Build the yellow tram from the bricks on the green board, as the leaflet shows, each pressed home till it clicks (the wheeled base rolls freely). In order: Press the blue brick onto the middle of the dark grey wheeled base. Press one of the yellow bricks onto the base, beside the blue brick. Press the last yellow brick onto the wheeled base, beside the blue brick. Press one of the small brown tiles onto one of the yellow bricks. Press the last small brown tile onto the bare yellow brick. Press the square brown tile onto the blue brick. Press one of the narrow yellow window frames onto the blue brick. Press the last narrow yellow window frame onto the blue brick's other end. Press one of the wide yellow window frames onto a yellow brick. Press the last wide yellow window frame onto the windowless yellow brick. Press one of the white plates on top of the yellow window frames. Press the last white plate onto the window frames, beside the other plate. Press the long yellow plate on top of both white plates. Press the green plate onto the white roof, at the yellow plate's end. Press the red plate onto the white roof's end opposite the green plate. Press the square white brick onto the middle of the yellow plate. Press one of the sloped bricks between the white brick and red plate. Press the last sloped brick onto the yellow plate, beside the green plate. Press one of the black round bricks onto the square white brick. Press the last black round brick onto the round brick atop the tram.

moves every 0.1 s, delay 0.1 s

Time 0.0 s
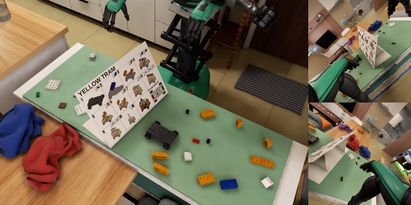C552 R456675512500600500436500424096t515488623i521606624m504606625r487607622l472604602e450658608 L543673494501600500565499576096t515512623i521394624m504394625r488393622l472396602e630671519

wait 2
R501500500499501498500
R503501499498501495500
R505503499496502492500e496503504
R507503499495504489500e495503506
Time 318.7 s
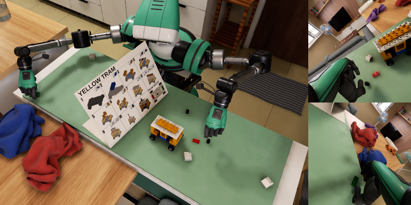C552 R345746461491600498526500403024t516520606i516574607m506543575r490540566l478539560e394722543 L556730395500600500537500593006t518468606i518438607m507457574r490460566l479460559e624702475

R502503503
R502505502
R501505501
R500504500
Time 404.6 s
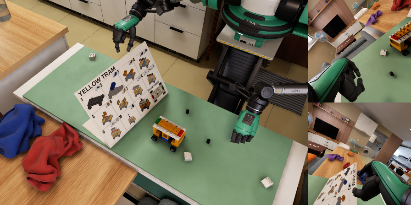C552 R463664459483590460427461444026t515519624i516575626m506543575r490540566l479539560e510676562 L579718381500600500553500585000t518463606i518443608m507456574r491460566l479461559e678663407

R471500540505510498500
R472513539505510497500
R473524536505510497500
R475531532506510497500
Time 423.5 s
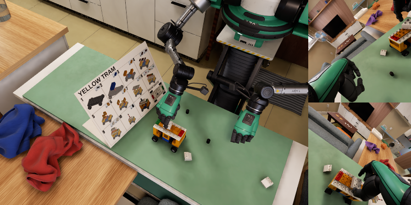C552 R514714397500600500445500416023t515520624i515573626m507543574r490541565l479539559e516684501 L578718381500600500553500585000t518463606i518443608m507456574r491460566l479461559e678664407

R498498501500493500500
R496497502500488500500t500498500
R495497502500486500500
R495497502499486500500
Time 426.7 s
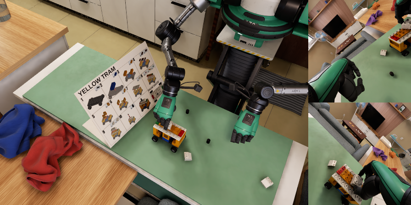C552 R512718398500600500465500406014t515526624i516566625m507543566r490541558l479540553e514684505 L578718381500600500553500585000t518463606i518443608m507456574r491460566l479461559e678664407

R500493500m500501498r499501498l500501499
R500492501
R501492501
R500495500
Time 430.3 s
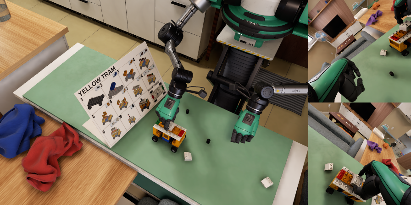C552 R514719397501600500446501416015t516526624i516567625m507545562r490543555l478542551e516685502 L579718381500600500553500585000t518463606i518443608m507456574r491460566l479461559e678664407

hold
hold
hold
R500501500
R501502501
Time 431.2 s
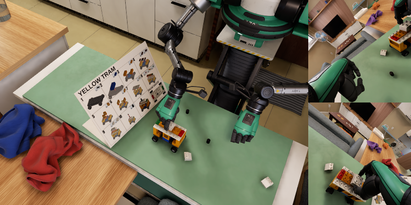C552 R514719397501600500446501416015t516526624i516567625m507545562r490543555l478542551e516685502 L579718381500600500553500585000t518463606i518443608m507456574r491460566l479461559e678664407

hold
R500501500501501499500
hold
hold
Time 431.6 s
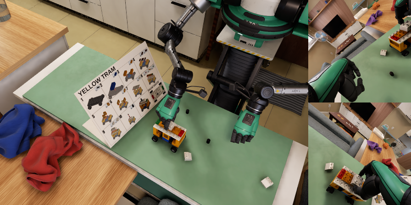C552 R514719397502600501446501416015t516526624i515567625m507545562r490543555l478542551e517685502 L579718381500600500553500585000t518463606i518443608m507456574r491460566l479461559e678664407

R500501500500500500500
hold
hold
R500502500t503524492i504475491
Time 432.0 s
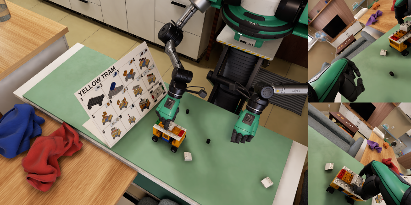C552 R514719397502600500446501416015t516526624i515567625m507545562r490543555l478542551e517685502 L579718382500600500553500585000t518463606i518443608m507456574r491460566l479461559e678664407

R500503500t504528490i505472489
R500505500501501499500t504529490
R500507500i503471488
R500508500t500528490
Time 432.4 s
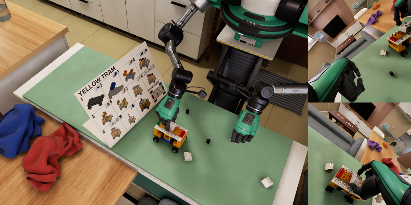C552 R514720397503600501445502416015t519526624i522566625m507545562r490543555l478542551e517685501 L579718382500600500553500585000t518463606i518443608m507456574r491460566l479461559e678664407

R500510501
R500511501
R500512501t505529489i505473489
R500514501501500500500
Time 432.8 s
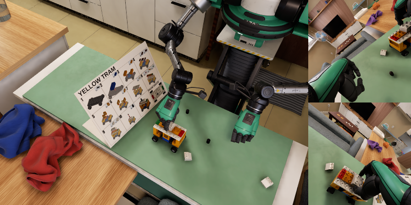C552 R515720397502600500445501416015t515526624i515566624m507545562r490543555l478542551e517685502 L579718382500600500553500585000t518463606i518443608m507456574r491460566l479461559e678664407

R499516501t503529489
hold
hold
hold
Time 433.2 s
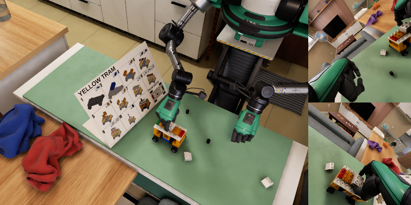C552 R515721397502600500445501416015t516526623i516565624m507545562r490543555l478542551e517685502 L579718382500600500553500585000t518463606i518443608m507456574r491460566l479461559e678664407

hold
R500504501
R501496500t501523493i502479493
R501495499t501507498i501492498
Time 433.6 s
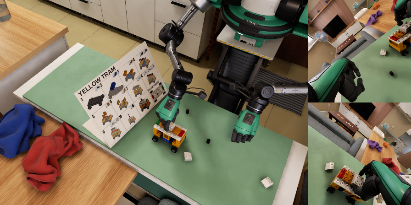C552 R514721397502600501445502416015t516526623i516566624m507545562r490543555l478542551e517685501 L579718381500600500553500585000t518463606i518443608m507456574r491460566l479461559e678664407

Rt500499500i501500500
Rt500499500i501501500
Rt500498500i500501500
Rt500498500i500502500
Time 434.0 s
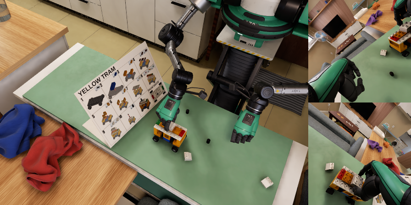C552 R515720397502600501445502416019t516523624i516568625m507545562r490543555l478542551e517685501 L579718382500600500553500585000t518463606i518443608m507456574r491460566l479461559e678664407

hold
Ri500501500
R500499500
R500494501
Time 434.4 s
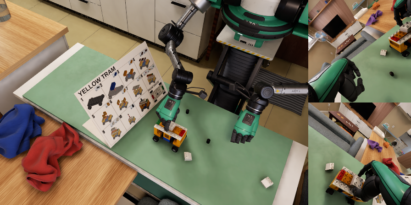C552 R515720397502600501445502416022t515520624i516569625m507545562r490543555l478542551e517685501 L578718381500600500553500585000t518463606i518443608m507456574r491460566l479461559e678664407

R500489501t501501499
R500487500
R500486500
R500485504t500499501i500502500m500499505r500498504l501498503
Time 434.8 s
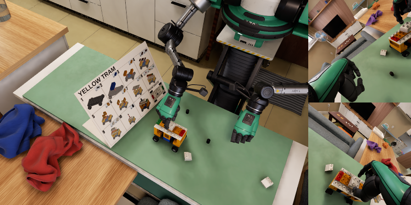C552 R515714397502600501445502416021t516522623i516569625m507545562r490543555l478542551e516684500 L578718381500600500553500585000t518463606i518443608m507456574r491460566l479461559e678664407

R498484510t499499501i499503500m500499506r500499504l501497505
R497486523t499499501m500500506r500498507l501497505
R496489535i499502501m500500506r500499504l500499505
R495492543500499500500m500500505r500500502
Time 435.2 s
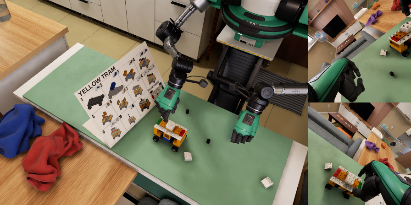C552 R514708406502600501445502416023t515520624i515572625m507545569r490540562l478539556e513684508 L579718381500600500553500585000t518463606i518443608m507456574r491460566l479461559e678664407

R494494546m500499505r500500502l500500503e484498542
R495495547r500500502
R495495546501500501500
R495495546501499501500r500500502l501500501
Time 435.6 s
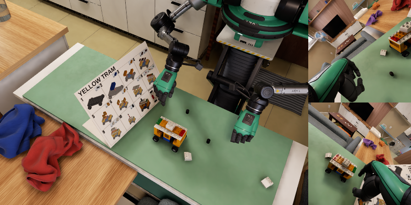C552 R511706426501600500446501416023t515520624i515573626m507544574r490540564l478539559e507683526 L578718382500600500553500585000t518463606i518443608m507456574r491460566l479461559e678664407

R495495546r500500502
R495496542
R495496537500500500500
R497497528
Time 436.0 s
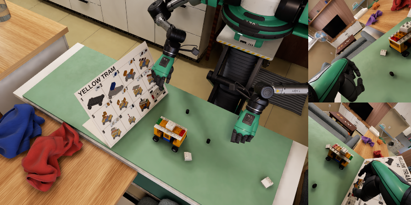C552 R509704444500600500447500416023t515520624i515573626m507544574r490540566l479539560e503675546 L578718382500600500553500585000t518463606i518443608m507456574r491460566l479461559e678664407

R498498519
R499499509501499500500
hold
hold
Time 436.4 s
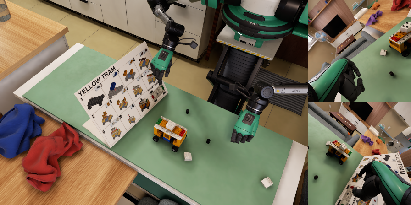C552 R508703449500600500447501415023t515520624i515573626m507544574r490540566l479539560e502671552 L579718381500600500553500585000t518463606i518443608m507456574r491460566l479461559e678664407

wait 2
Lt500501501i500498502
Lt500508508i498489511
Lt500525518i496471518
Lt500540517i497459514
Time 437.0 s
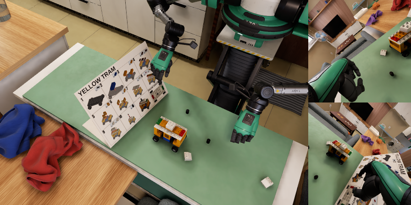C552 R508704449500600501447501415023t515520624i515573626m507544574r490540566l479539560e502671552 L578718382500600500553500585006t518467611i517437615m507456574r491460566l479461559e678664407

Lt500540508i499464504
Lt498525500i501479498
Lt497512498
hold
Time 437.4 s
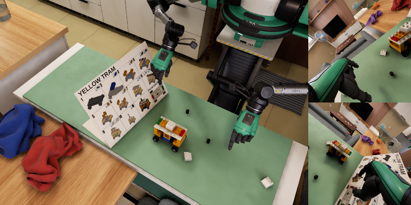C552 R508704449500600501447501415023t515520624i515573626m507544574r490540566l479539560e502671552 L578718382500600500553500585069t517509624i515395624m507456574r491460566l479461559e678664407

hold
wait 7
L497497500500499500500t500491501i499504501
L493495499500498501500t500486501i499510501
L489495498501497501500t500485501i500512501
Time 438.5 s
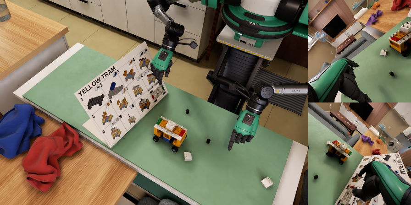C552 R508704449500600501447501415023t515520624i515573626m507544574r490540566l479539560e502671552 L578717382499600500552500585065t515507624i515399625m507456574r491460566l479461559e676664407

L486498497501496502500t500488500i500509500
L481502498501494503500t500487500i500509499
L478506497502492503500t500486500i500510500
L476508496502491503500t500494500i500511500
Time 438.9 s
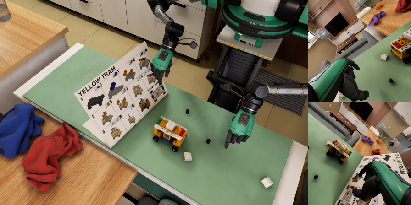C552 R508704449500600501447501415023t515520624i515573626m507544574r490540566l479539560e502671552 L570717381496600502545500589041t515490624i515413625m507456574r491460566l479461559e668667406

L475510496501490504500t500497500i500506500
L474511497501490504500t500498500i500504500
L475511497501490504500i500504500
L475511496501490504500t500502500i500501500
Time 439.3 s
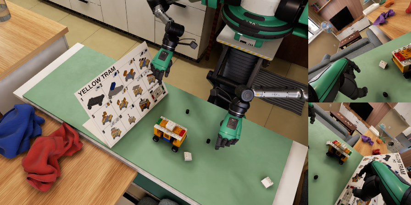C552 R508704449500600501447501415023t515520624i515573626m507544574r490540566l479539560e502671552 L559722379491599503532500595031t515484624i515421626m507456574r491460566l479461559e656671407

L475512496501490504500t500496499i500506499
L475512497501490505500t500498500i500501500
L475512497500490505500t500494499i500506499e473504507
L476512497500491504500t500500501i500499500
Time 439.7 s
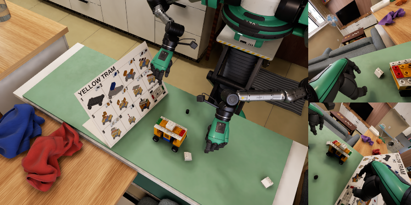C552 R508704449500600501447501415023t515520624i515573626m507544574r490540566l479539560e502671552 L548727377484599503517499598026t515482624i515425625m507456574r491460566l479461559e644674410

L477512497500491504500t500501500
L480513498500491504500
L483514498500492504500
L487513498500494503500
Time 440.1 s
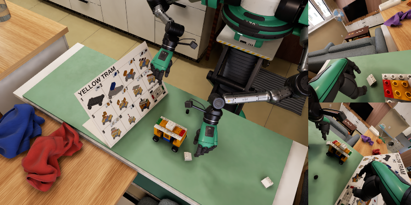C552 R508704449500600501447501415023t515520624i515573626m507544574r490540566l479539560e502671552 L538733376478598501504500600027t515482624i515425625m507456574r491460566l479461559e634676415

L491512499500496502500
L495511499500497501500
L497509500500498501500
L499505500
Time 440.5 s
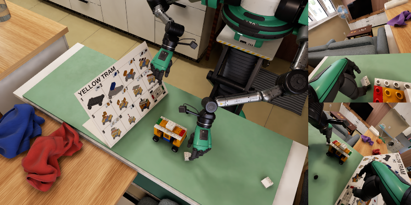C552 R508704449500600501447501415023t515520624i515573626m507544574r490540566l479539560e502671552 L535738375476597500498499600027t515482624i515425625m507456574r491460566l479461559e629677418

hold
hold
L500504501
L501509501499500500500
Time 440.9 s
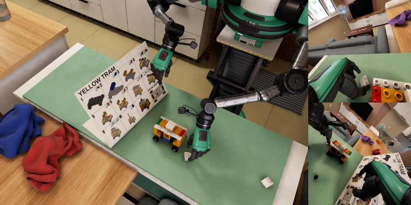C552 R508704449500600501447501415023t515520624i515573626m507544574r490540566l479539560e502671552 L535740375475597500498500600027t515482624i515425625m507456574r491460566l479461559e629677418

L500512501
L500513501
L501511500
L500508500
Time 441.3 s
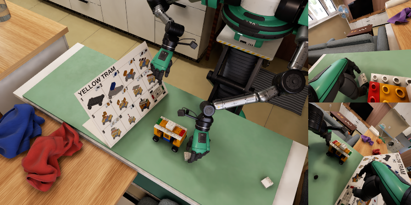C552 R508704449500600501447501415023t515520624i515573626m507544574r490540566l479539560e502671552 L535745376475597499498500600027t515482624i515425625m507456574r491460566l479461559e628679420

L500504500
hold
hold
Lt500495500i500504500
L500501500
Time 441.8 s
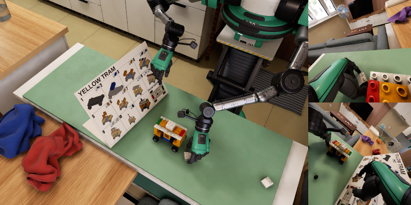C552 R508704449500600501447501415023t515520624i515573626m507544574r490540566l479539560e502671552 L535746376475597499498500600026t515482624i515425625m507456574r491460566l479461559e627679421

Li500504500
Lt500496500i500504500
Li500504500
Lt500497500i500504500
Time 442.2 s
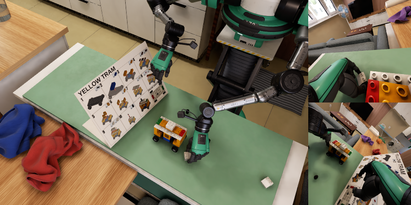C552 R508704449500600501447501415023t515520624i515573626m507544574r490540566l479539560e502671552 L534746376475597499498500600018t515476624i515431625m507456574r491460566l479461559e627679421

Lt500496500i500504500
Lt500497500i500503500
Lt501489497i502511497m500500498r500500498l500500498
Lt502481494i503519494m500500497r500500497
Lt502478493i503521493m500500497l501500497
Lt502478493i503521493m500500497r500500497l501499497
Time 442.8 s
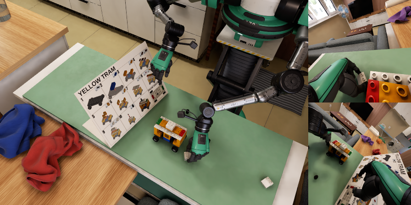C552 R508704449500600501447501415023t515520624i515573626m507544574r490540566l479539560e502671552 L535746376475597499498500600014t515474624i516433625m507456572r491460563l479461558e627679421

Lm500500497r499500497
Lm500500497l500500498
L500498500m500500497r500500497l500500498
L500497500
